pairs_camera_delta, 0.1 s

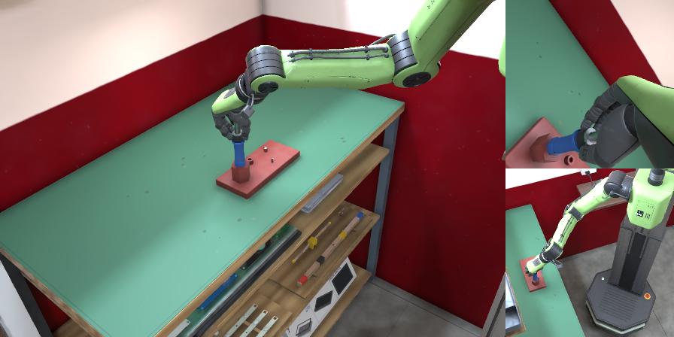R -36 -77 1036, 19 63 75, -86 -26 44, 17, tips 11 29 124, 22 61 125, 4 62 125, -13 56 122. Base. Camera 680, -5 -81 -58

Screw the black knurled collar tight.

position x=+1 y=-1 z=+1 rotation rx=-3.7 ry=+8.5 rz=+10.0 grip=-15 thumb thumb_x=+9 thumb_y=+29 thumb_z=-11 index index_x=-2 index_y=-16 index_z=-6 middle middle_x=+0 middle_y=-9 middle_z=-4 ring ring_x=+0 ring_y=+0 ring_z=+0 | base forward=+0 left=+0 turn_left=+0.0
